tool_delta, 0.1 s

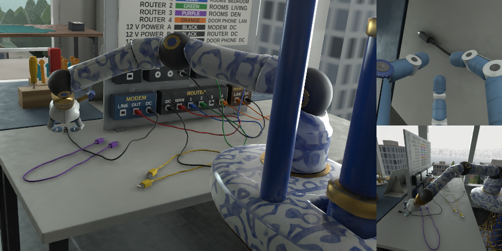R -358 463 1299, -16 71 68, 18 70 -69, 30, tips 0 -23 147, 20 12 147, -20 12 147. Base. Camera 1315, 2 32 95, 100 -7 0

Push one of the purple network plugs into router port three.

R528496466500508507499t500500500i501501500m500500500 B500500500
